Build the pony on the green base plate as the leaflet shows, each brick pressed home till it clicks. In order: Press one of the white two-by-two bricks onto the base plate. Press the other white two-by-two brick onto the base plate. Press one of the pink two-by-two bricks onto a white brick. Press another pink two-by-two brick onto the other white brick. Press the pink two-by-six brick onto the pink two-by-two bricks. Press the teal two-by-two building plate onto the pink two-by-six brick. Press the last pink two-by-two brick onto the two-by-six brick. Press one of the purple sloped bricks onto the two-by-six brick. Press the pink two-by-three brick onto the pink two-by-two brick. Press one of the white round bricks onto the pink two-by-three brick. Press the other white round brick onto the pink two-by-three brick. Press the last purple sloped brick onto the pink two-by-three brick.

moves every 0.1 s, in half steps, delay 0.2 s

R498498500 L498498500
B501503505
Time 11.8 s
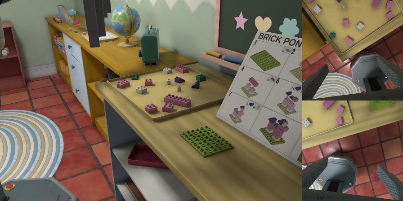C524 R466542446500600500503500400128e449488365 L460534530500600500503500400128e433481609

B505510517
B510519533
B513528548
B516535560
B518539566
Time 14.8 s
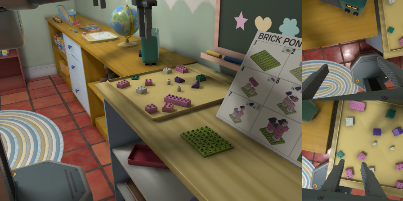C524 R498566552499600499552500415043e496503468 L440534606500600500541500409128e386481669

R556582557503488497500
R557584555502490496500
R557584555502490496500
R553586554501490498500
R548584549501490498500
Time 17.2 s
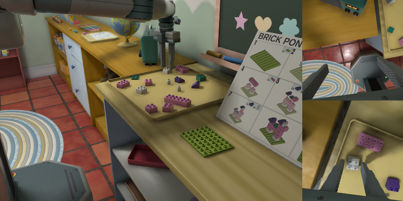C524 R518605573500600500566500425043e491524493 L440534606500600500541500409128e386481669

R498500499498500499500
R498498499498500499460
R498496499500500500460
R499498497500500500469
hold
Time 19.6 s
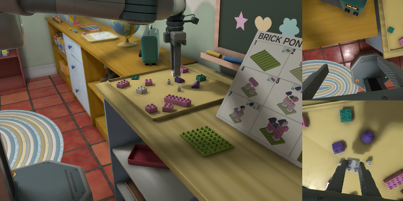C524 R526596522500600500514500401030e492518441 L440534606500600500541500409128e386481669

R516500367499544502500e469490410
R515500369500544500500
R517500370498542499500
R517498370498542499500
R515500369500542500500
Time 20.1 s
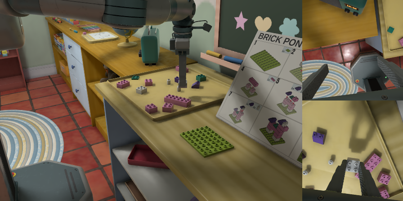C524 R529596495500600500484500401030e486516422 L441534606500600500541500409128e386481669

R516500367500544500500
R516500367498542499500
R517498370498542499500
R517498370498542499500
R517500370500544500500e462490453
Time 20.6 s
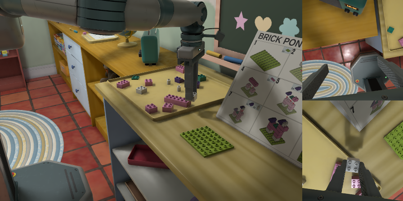C524 R534597463500600500450500413030e474515401 L441534606500600500541500409128e386481669

R515500369500544500500
R515502369498542499500
R515504369498542499500
R516508374498542499500
R512516392499542497500
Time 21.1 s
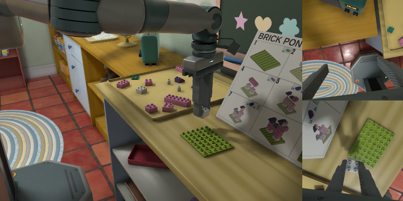C524 R538597433499600500424499434030e465514391 L441534606500600500541500409128e386481669

R508524416499540497500
R504526450498528499500
R501524478500514500500
R499514497
hold
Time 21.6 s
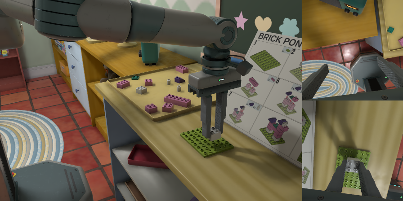C524 R541602413500600500409500458030e462515388 L441534606500600500541500409128e386481669

R497498501
hold
hold
hold
hold
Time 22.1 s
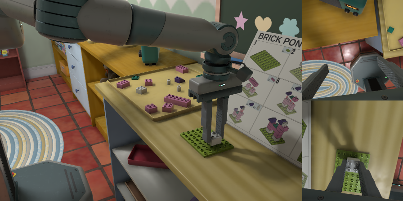C524 R541604413500600500409500459030e462515388 L441534606500600500541500409128e386481669

R498496504
hold
R498496504
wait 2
R497502503
R498508506
hold
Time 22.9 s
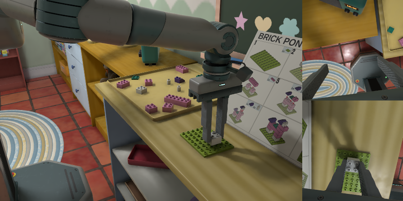C524 R541604414500600500409500459030e462515389 L441534606500600500541500409128e386481669

hold
hold
hold
R496508498501502498500
R497516497
R496522498
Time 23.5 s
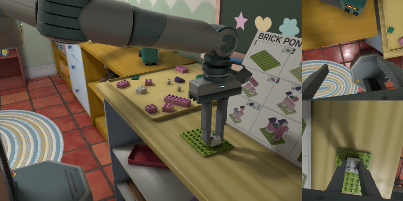C524 R541605414500600500409500459030e462516389 L441534606500600500541500409128e386481669

R497522501
hold
hold
hold
hold
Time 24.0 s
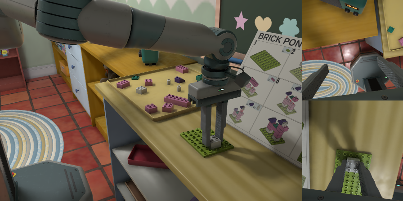C524 R541607414500600501409501459030e462516389 L440534606500600500541500409128e386481669

hold
R497512501
R497506501500500500513
R497504501
hold
hold
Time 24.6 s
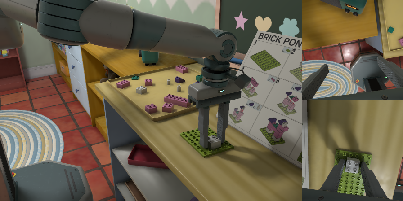C524 R541608414500600501409500459043e462517389 L441535606500600500541500409128e386481669

R497490501
R496468505
R492442514501502498500
R477432542501512498500
R460438572500522500500
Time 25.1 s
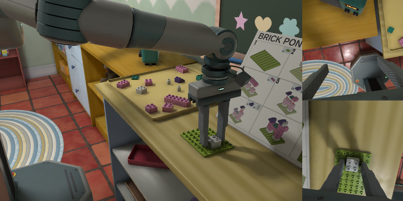C524 R540605414500600501409500460043e462516389 L441534606500600500541500409128e386481669

R449458598499530502500e499482497
R445474607499534502500
R441488610500534500500
R441494612500534500500
R441498610502534501500
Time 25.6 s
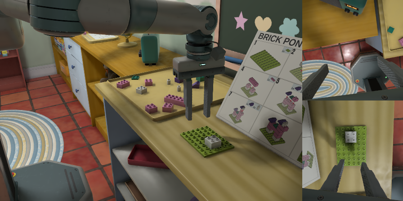C524 R530595435501600500402501480043e461512387 L441534606500600500541500409128e386481669

R441498612502536501500
R441498612502536501500
R441498612502536501500
R441500612501534503500
R441500610499534502500
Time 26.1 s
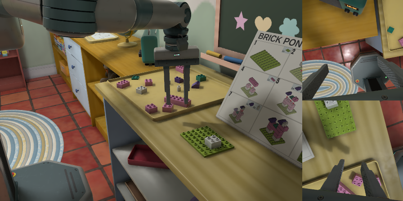C524 R519595457501600500400501504043e464513391 L441534606500600500541500409128e386481669

R441500610500534500500e548510560
R441498610500534500500e547512562
R441498610502534501500e549510569
R441500612502536501500
R443500612502536501500
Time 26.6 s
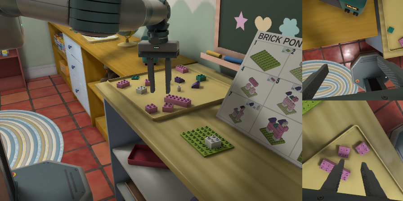C524 R505595484500600500406501533043e476516405 L441534606500600500541500409128e386481669

R441504610500534500500
R445508607500534500500
R448512600500534500500
R458518578502536501500e528522576
R470522554502534501500
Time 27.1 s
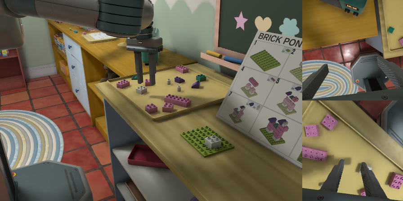C524 R493597508500600499418501557043e486521424 L441534606500600500541500409128e386481669

R483516530
R491508511500510500500
hold
hold
hold
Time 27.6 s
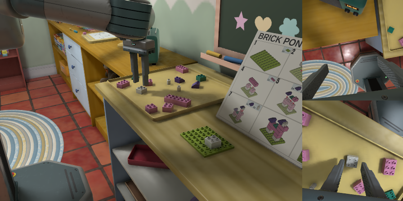C524 R489600515500600500427500569043e488524431 L440534606500600500541500409128e386481669

hold
hold
R499500497
hold
hold
R499498497
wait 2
R500516500501502498500
R500534500
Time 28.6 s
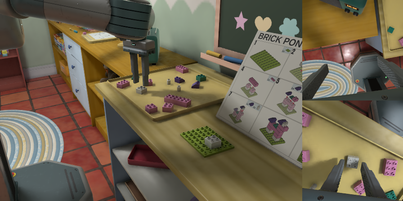C524 R489600515500600500427500569043e488524430 L440534606500600500541500409128e386481669

R500540500
R497532501
R497516501
hold
R498500499
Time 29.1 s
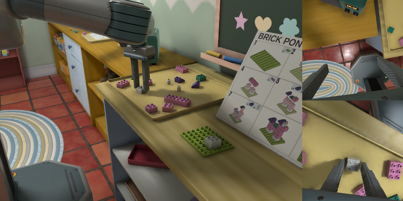C524 R489607515501600500428501569043e487528431 L441534606500600500541500409128e386481669

R498498499500500500460
R498498499500500500460
R498498499500500500469
hold
hold
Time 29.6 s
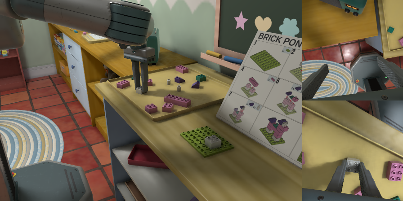C524 R489607515501600500428501569030e487528431 L440534606500600500541500409128e386481669

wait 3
R502472494
R507446483
R523432453500506500500
R538442423500510500500
R551460398500514500500
R556476387500514500500e458468410
R557486383500514500500
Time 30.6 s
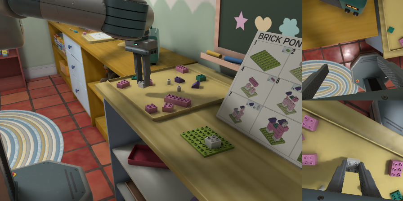C524 R494597506501600500431500572030e484521419 L440534606500600500541500409128e386481669

R556492385500514500500
R556496385500514500500
R556498385498514499500
R559498384498514499500
R558498386498514499500
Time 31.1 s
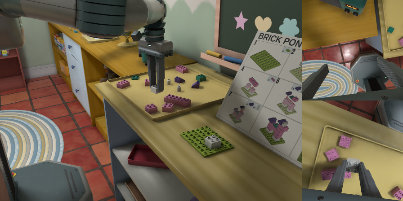C524 R506595483500600501438500578030e475517404 L441534606500600500541500409128e386481669

R558498386498514499500
R556498385498514499500
R556500385499512497500e473486471
R556502385501514498500
R558510386501514498500
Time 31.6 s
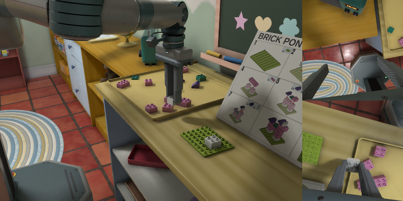C524 R521595454500600500448500585030e464514391 L441534606500600500541500409128e386481669

R554520390498514499500
R545534412498514499500
R531542439498512499500
R516542468499508497500
R506530487499504497500
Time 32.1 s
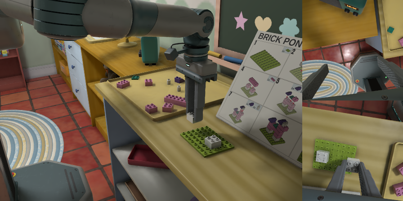C524 R532599432500600501456499590030e461514388 L441534606500600500541500409128e386481669

R499516497
hold
hold
hold
hold
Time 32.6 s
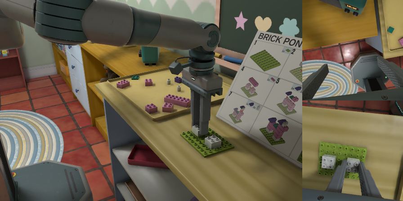C524 R534606428500600500460500591030e461516388 L441534606500600500541500409128e386481669

hold
hold
R497496503
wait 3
R500496500
R502496501
hold
hold
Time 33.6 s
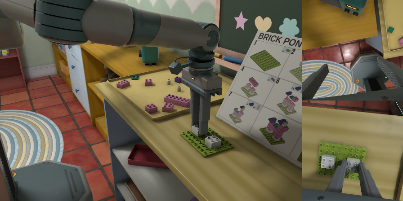C524 R534605428500600500460500591030e462516389 L441534606500600500541500409128e386481669

hold
R497504503
R494514504
R497520503
R498520499
R498518499
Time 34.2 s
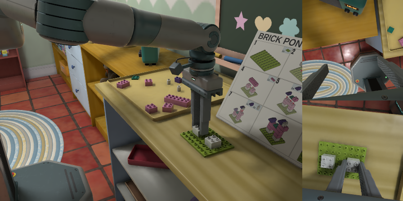C524 R534607429501600500460500592030e462517389 L441534606500600500541500409128e386481669

hold
hold
hold
hold
R498510499
R498504499500500500513
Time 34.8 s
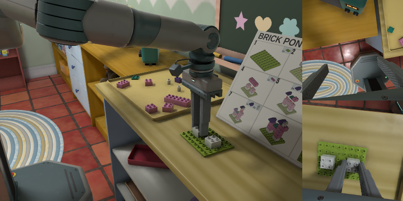C524 R534607429501600500460500592030e462517389 L440534606500600500541500409128e386481669

R498502499
hold
hold
R497490503
R493468506
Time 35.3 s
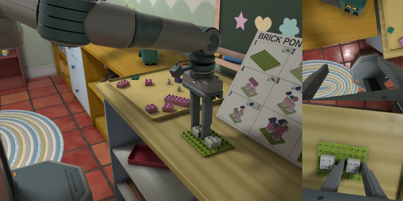C524 R535608428500600500460500591043e462517389 L441534606500600500541500409128e386481669

R488444512
R470434535500498500500
R450442559500496500500
R433460580
R426474586500496500500
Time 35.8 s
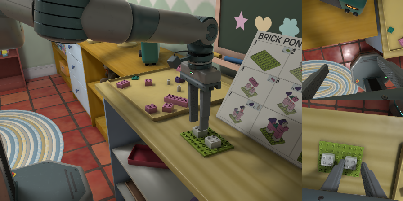C524 R533600431501600500460500591043e461515387 L441534606500600500541500409128e386481669

R424488589502496501500e507496505
R422496588501496503500e514498513
R422500588501496503500
R422504590499494502500
R424508589
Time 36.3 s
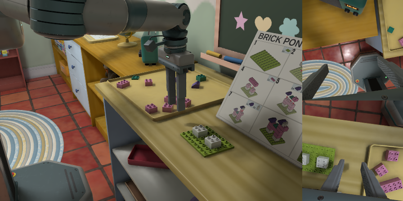C524 R516595451501600500456500590043e461513388 L441534606500600500541500409128e386481669

R428512584502496501500
R442518569502496501500
R457524549
R475518526500496500500
hold
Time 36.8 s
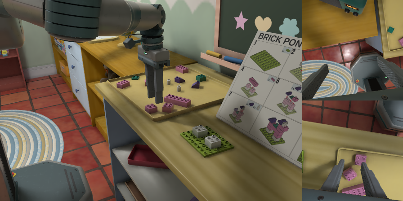C524 R502598468501600500453500588043e465516392 L441534606500600500541500409128e386481669

hold
hold
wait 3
R500500500
hold
hold
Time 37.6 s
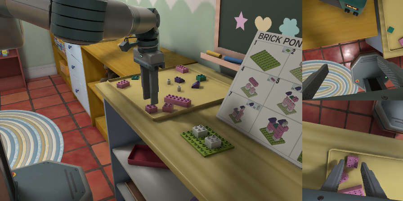C524 R499600471500600500452500588043e467518394 L441534606500600500541500409128e386481669

hold
R498516499
R497534501
R497540501
R497530501
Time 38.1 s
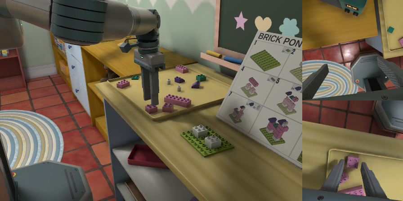C524 R499603471500600500452500588043e467519394 L440534606500600500541500409128e386481669

R498516499500502500500
hold
hold
R497498501500500500460
R499498502500500500460
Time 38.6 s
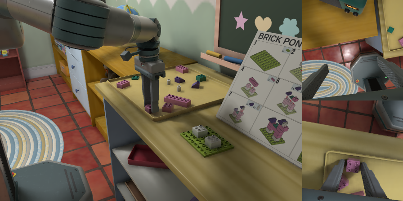C524 R499607471500600500453500588043e467520395 L441534606500600500541500409128e386481669

R499498502500500500465
hold
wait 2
R500470496e500482496
R508446486
R527432462
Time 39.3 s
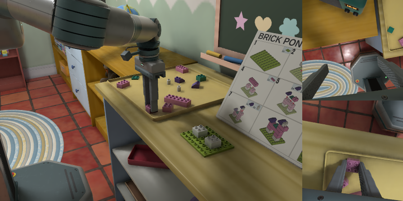C524 R499607471500600500453500588030e467520395 L441534606500600500541500409128e386481669

R543442436500502500500
R559458414500504500500
R565474406500504500500
R568484403500504500500
R570490404
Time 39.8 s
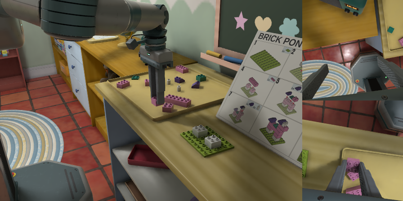C524 R508596459500600500454500589030e461514388 L440534606500600500541500409128e386481669

R570494404498504499500
R567496405498504499500
R567496405499504497500
R568498403499504497500
R568500403499504497500e511500509
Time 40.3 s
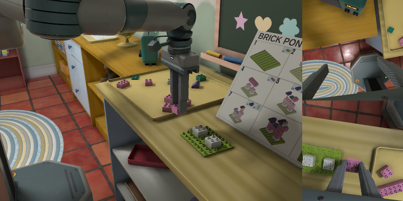C524 R524594438499600501456499590030e458513385 L441534606500600500541500409128e386481669

R567504407498504499500e519500517
R559514419499504497500
R546522435499504497500
R526526459
R512522483
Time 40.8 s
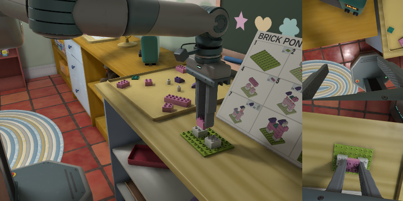C524 R538596417499600501459499591030e460513387 L441534606500600500541500409128e386480669

R501514498498500499500
hold
hold
R497498501
hold
